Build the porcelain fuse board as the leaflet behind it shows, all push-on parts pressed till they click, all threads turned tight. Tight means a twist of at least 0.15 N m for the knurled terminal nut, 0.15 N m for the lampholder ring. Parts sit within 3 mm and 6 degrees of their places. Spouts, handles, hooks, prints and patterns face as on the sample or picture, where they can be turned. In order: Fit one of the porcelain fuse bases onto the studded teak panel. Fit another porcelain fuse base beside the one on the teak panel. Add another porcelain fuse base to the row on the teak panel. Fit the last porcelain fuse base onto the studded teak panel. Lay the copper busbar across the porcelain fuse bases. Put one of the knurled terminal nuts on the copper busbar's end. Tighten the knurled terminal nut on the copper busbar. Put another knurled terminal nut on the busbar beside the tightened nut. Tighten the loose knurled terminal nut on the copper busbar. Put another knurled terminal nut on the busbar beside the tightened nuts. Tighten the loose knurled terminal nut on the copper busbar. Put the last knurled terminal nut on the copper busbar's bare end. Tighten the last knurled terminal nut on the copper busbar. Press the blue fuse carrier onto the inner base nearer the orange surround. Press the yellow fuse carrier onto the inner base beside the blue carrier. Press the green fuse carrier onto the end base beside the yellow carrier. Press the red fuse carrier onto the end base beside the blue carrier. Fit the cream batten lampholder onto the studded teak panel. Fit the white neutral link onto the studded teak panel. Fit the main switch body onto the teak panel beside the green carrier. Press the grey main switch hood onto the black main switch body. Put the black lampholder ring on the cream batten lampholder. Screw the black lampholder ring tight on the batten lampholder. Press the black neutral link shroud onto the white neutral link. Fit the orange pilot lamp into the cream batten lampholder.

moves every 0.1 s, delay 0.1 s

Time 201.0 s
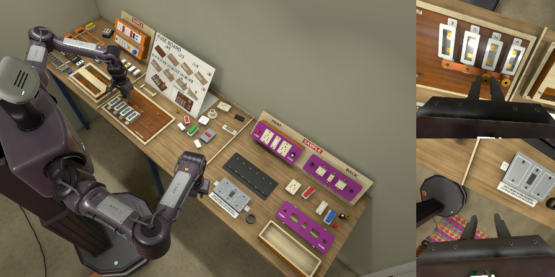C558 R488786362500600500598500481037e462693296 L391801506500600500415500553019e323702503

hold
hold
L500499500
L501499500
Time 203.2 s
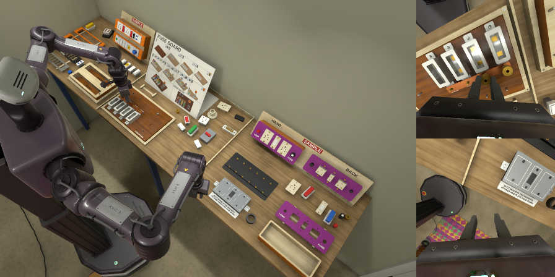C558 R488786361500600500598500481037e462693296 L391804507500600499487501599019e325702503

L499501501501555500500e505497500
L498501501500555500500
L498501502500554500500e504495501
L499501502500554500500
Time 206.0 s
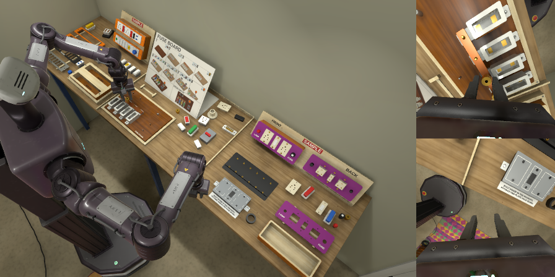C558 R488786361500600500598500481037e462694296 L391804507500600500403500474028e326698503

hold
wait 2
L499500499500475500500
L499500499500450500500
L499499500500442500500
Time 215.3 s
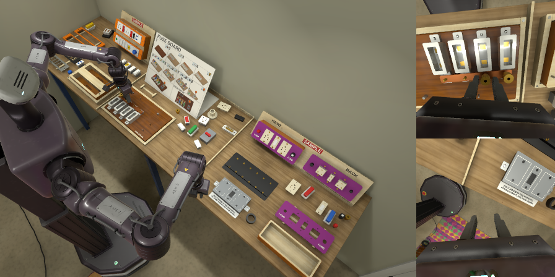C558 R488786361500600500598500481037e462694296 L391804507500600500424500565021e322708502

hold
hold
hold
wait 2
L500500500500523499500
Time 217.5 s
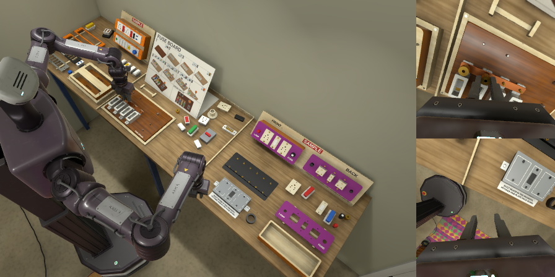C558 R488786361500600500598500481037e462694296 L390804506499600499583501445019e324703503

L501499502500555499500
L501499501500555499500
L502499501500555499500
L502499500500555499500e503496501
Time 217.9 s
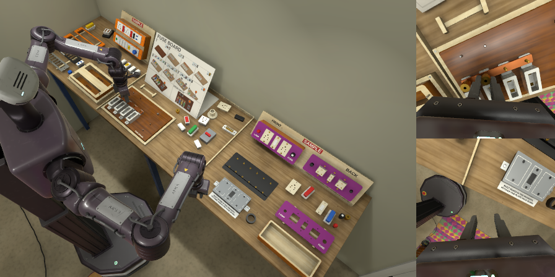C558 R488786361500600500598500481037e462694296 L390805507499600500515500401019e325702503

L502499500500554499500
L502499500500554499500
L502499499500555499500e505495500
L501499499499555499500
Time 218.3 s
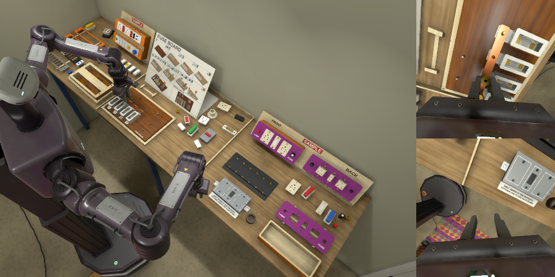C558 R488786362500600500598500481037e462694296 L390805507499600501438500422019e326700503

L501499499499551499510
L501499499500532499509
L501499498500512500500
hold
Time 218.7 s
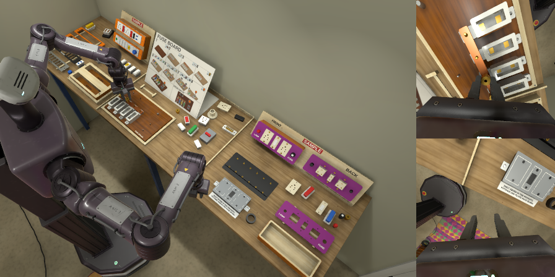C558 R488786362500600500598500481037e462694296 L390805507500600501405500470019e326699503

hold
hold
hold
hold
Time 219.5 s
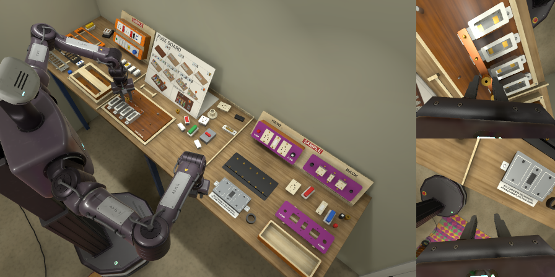C558 R488786361500600500598500481037e462694296 L391804507500600500404500471028e326699503

hold
L500499499500475500500
L499499499500450499500e503502499
L499499500500441499500
L499499500500441500500
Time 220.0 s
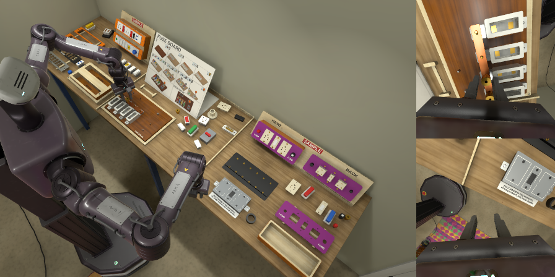C558 R488786361500600500598500481037e462694296 L391804507500600500429500430028e325700503

L499500499500441500500
L499500499500440500500
L499499499500440500500e502503501
L499499500500441500500
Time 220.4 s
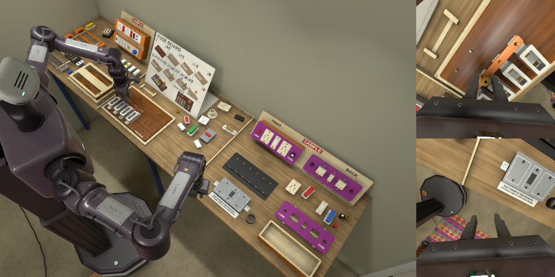C558 R488786362500600500598500481037e462694296 L391804507500600500511500401028e325702503

L500499500500441500500
L499500499500441500500
L499499499500441500500e503502501
L499499499500440500500
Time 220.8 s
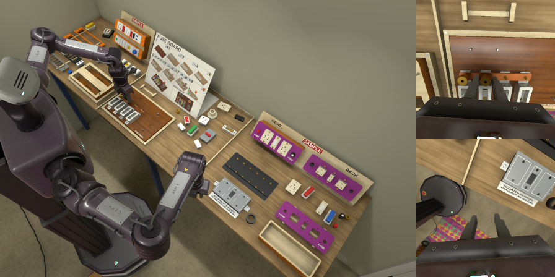C558 R488786361500600500598500481037e462694296 L391804507500600500584500446028e324703503

L500499500501440500500
L499500499500441500500
L499500499500441500500
L499499500500440500500e502502500
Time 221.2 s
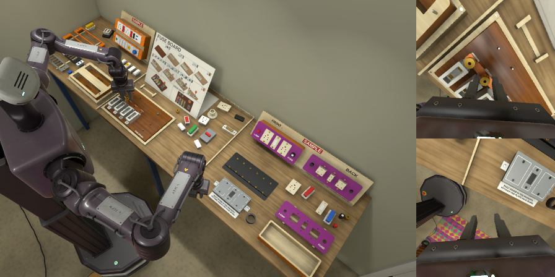C558 R488786361500600500598500481037e462694296 L391804507500600500598500521028e323705503

L499499500500440500500
L499500499500441500500
L499500499500441500500
L500499500500440500500e503500501
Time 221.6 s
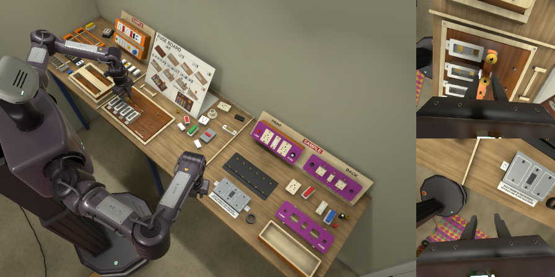C558 R488786361500600500598500481037e462693296 L391804507500600500534500594028e323707503

L499499499500441500500
L500498499500441500472
L499499499500441500500
L499500500500445500500
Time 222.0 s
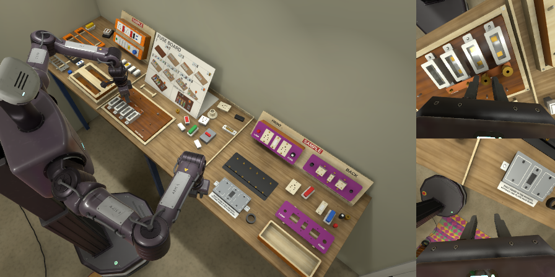C558 R488786361500600500598500481037e462694296 L391804507500600500448500585028e322707503

L499500499500465500500
L499499499500487500500
hold
hold
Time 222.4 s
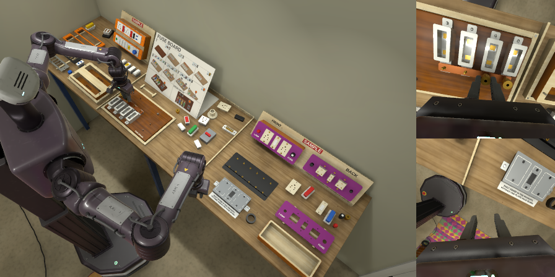C558 R488786362500600500598500481037e462694296 L391804507500600500417500556020e322708502

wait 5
L499499498
hold
hold
L499499498500523500500
L499499498500546500500e504496501
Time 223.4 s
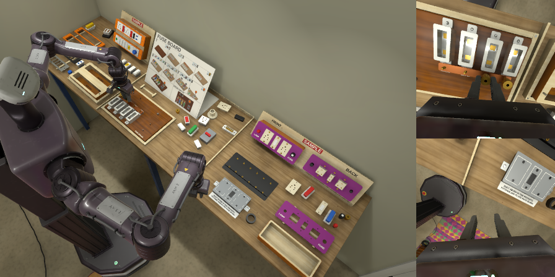C558 R488786362500600500598500481037e462694296 L391804507500600500425500566020e322708502

L499499498500555500500
L499499499500556500500
L499499499500556500500
L499499499500555500500
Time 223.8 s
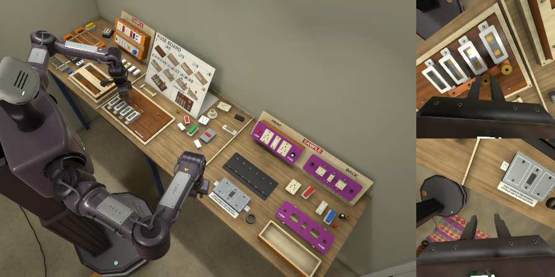C558 R488786361500600500598500481037e462694296 L391804507500600500499500600020e323707503

L498499499500555500500e503495501
L498499499500555500500
L499499500500555500500
L499499500500555500500
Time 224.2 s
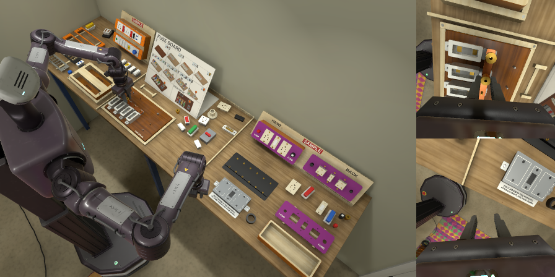C558 R488786361500600500598500481037e462694296 L391804507500600500573500568020e323705503

L499499500500555500500
L499499500500554500500e504496501
L499499500500555500500
L499499500500555500500
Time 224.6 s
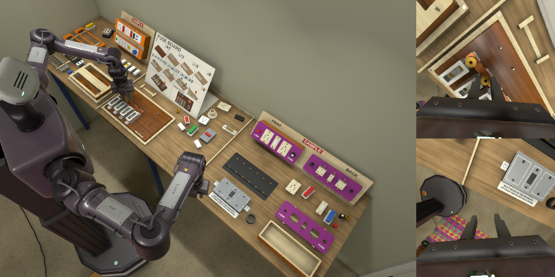C558 R488786361500600500598500481037e462694296 L391804506500600500600500493020e323704503

L500499500500555500500e504494501
L500499500500555500500
L500499500501555500500
L500499500501555500500
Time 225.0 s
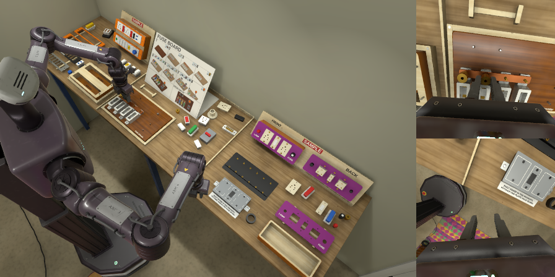C558 R488786361500600500598500481037e462694296 L390804507500600500562500421020e324703503

L500499500500555500500
L500499500500555500500e504495501
L500499500500555499500
L500499499500555499500
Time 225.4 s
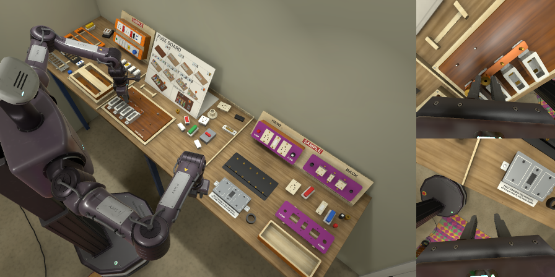C558 R488786361500600500598500481037e462694296 L390805507500600500484500401020e325701503

L501499499500555500500
L500499499500555500500e505494501
L500499499500554499500
L500498499500551500510
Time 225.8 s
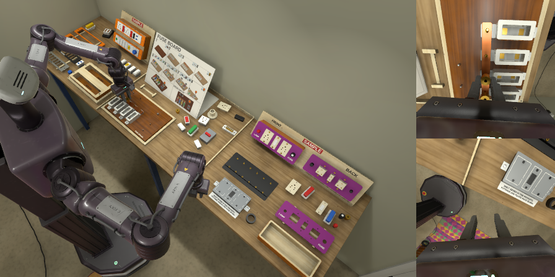C558 R488786362500600500598500481037e462693296 L390805507500600500416500445020e326699503

L500498498500532500508
L500498498500511499500
hold
L499499499500500500500
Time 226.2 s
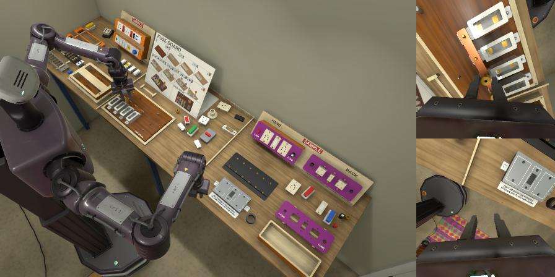C558 R488786362500600500598500481037e462694296 L391804507500600500404500471030e325699503

hold
hold
hold
L499499499
L499499499500496500500
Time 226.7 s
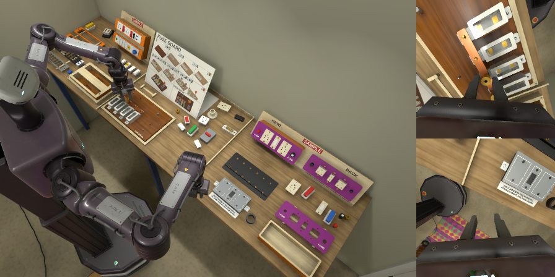C558 R488786362500600500598500481037e462694296 L391804507500600500404500471028e326699503

L499499499500475500500
L499499499500453500500
L499500500500443500500e501503500
L499500500500440500500
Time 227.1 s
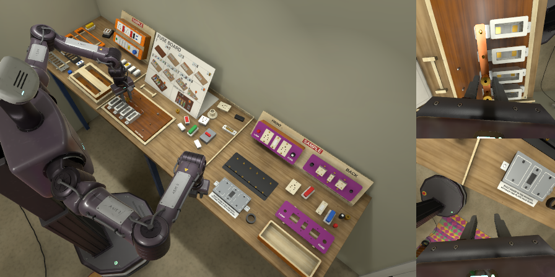C558 R488786361500600500598500481037e462693296 L391804507500600500436500423028e325700503

L499499499500440500500
L499499499500441500500
L499499499500441500500e501502501
L499500500500440500500
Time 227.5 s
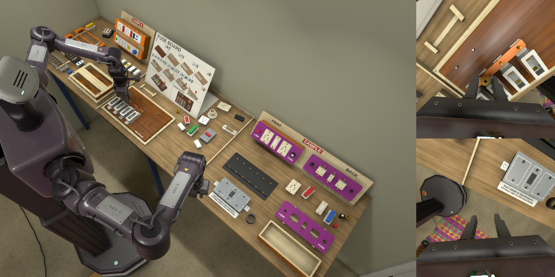C558 R488786361500600500598500481037e462694296 L390804507500600500521500402028e324702503

L500499500501441500500
L499499499500441500500
L499499499500440500500e503502501
L499500500500440500500
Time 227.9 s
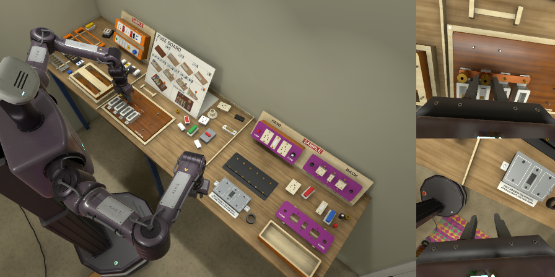C558 R488786361500600500598500481037e462694296 L390804507500600500590500456028e324703503

L500499499500441500500
L499500499500441500500
L499500500500441500500e501503500
L499499500500441500500
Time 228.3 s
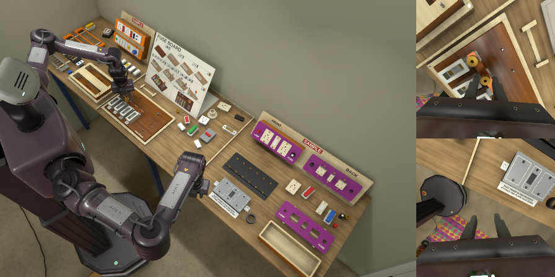C558 R488786361500600500598500481037e462694296 L391804507500600500591500542028e323705503

L499499499500440500500
L499500499500440500500e502503500
L499499499500441500500
L500499499500441500500
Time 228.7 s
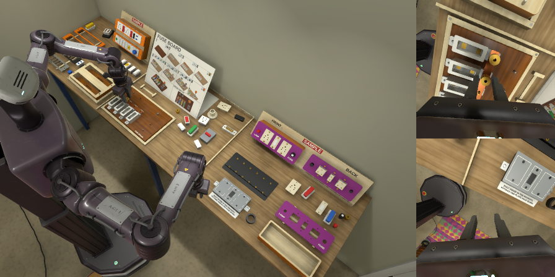C558 R488786362500600500598500481037e462694296 L391804507500600500534500594028e323706503

L499500499500440500500
L499499499500441500471e504500501
L499499499500441500500
L500499500500445500500
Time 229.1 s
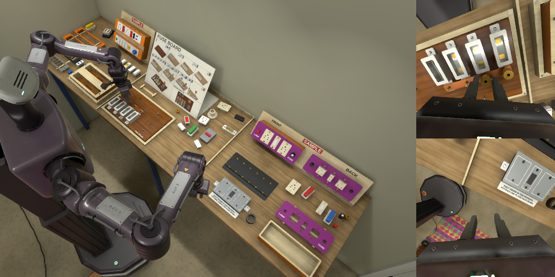C558 R488786361500600500598500481037e462694296 L391804507500600500439500579028e322707503

L499500499499465500500
L499500499
hold
hold
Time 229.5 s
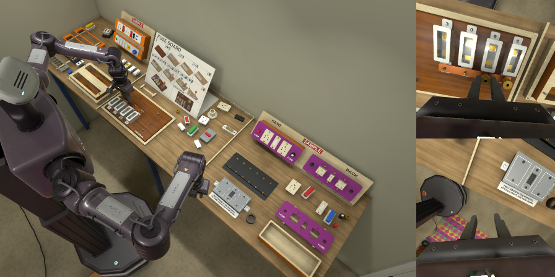C558 R488786361500600500598500481037e462694296 L391804507500600500418500557020e322708503

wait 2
L499500499500523499500
L499500499500546499500
L499500499500554500500
L499500499500554500500e504497501
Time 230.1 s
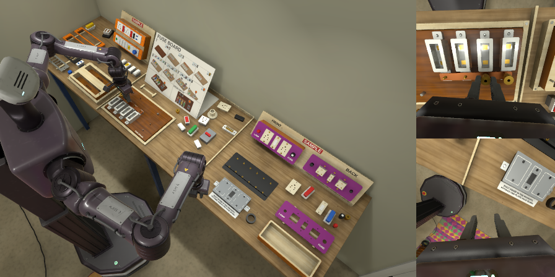C558 R488786361500600500598500481037e462694296 L391804507500600500450500587020e322708503

L499500499500554500500
L499500499500555500500
L499500499500555500500
L499499499500555500500e504496501
